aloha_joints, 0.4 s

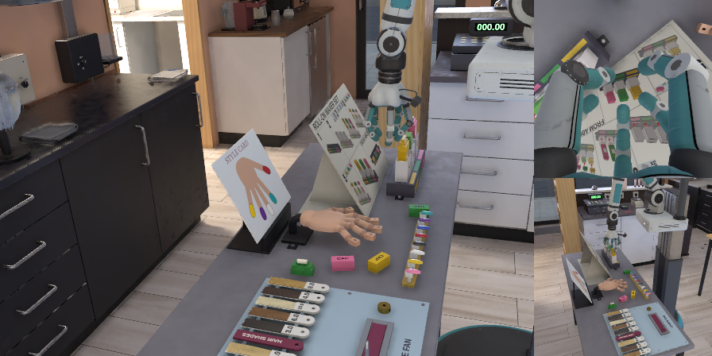R joints -10 28 141 -3 10 8, 384 57 202, 4 0 -100, 100 9 4, 41, tips 0 -28 147, 39 -13 147, 17 23 146, -16 23 146, -39 -13 146. Torso joints 901. Base. Camera -14 1474 725, 44 -80 -40, -89 -45 -6
[-0.178, 0.484, 2.453, -0.050, 0.169, 0.139, 0.26, 0.000, -0.028, 0.147, 0.039, -0.013, 0.147, 0.017, 0.023, 0.146, -0.016, 0.023, 0.146, -0.039, -0.013, 0.146, 0.901, 0.000, 0.000, 0.000]

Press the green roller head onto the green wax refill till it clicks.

[-0.472, 0.572, 2.337, -0.057, 0.094, 0.609, 0.26, 0.000, -0.028, 0.146, 0.039, -0.013, 0.147, 0.017, 0.023, 0.146, -0.016, 0.024, 0.146, -0.039, -0.012, 0.146, 0.901, 0.000, 0.000, 0.000]
